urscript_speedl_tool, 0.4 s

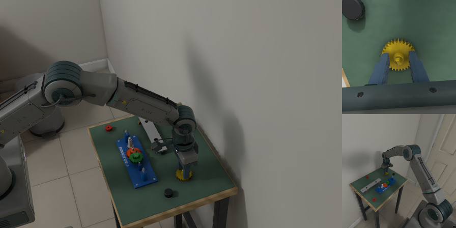R 21 991 844, 1 100 0, -37 1 93, 31. Base. Camera 1014, -1 66 75, 100 2 0

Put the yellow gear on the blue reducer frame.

speedl(in_tool([0.000, 0.000, -0.007, 0.00, 0.00, 0.00]), a=5)
rq_move(255)
set_base([0.000, 0.000, 0.000])
